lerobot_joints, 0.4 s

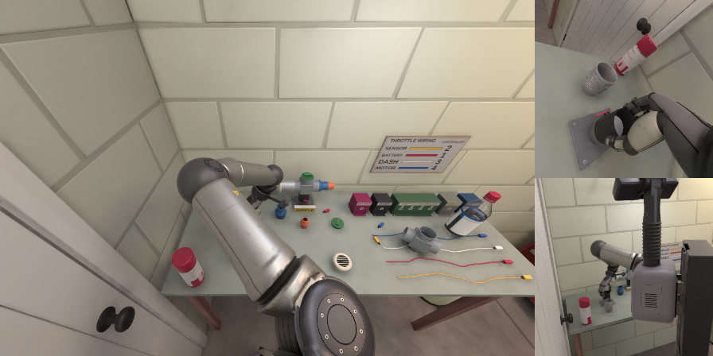R joints 108 9 -59 98 -93 90 19, 370 -380 68, -1 1 -100, 50 86 1, 41, tips 12 14 104, 17 67 105, 3 67 105, -11 60 103. Torso joints 696. Base. Head -57 41. Camera 96 -72 641, 41 -63 -66, -84 -54 0
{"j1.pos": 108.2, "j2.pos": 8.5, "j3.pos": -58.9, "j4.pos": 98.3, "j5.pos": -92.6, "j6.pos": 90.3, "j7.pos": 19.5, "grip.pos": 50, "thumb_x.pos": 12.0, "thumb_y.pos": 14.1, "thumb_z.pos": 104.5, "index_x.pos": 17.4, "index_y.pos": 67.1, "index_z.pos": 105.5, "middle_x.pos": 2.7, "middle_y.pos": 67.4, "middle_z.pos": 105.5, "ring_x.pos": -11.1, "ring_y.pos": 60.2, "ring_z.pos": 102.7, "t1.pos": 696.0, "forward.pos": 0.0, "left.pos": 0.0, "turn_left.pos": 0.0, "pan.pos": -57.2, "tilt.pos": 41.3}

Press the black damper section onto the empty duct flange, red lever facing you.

{"j1.pos": 106.5, "j2.pos": 9.6, "j3.pos": -57.5, "j4.pos": 96.8, "j5.pos": -91.6, "j6.pos": 89.3, "j7.pos": 19.2, "grip.pos": 32, "thumb_x.pos": 16.5, "thumb_y.pos": 56.8, "thumb_z.pos": 85.6, "index_x.pos": 16.7, "index_y.pos": 38.1, "index_z.pos": 97.5, "middle_x.pos": 3.8, "middle_y.pos": 50.8, "middle_z.pos": 101.2, "ring_x.pos": -10.8, "ring_y.pos": 58.4, "ring_z.pos": 102.3, "t1.pos": 695.6, "forward.pos": 0.0, "left.pos": 0.0, "turn_left.pos": 0.0, "pan.pos": -57.2, "tilt.pos": 41.3}
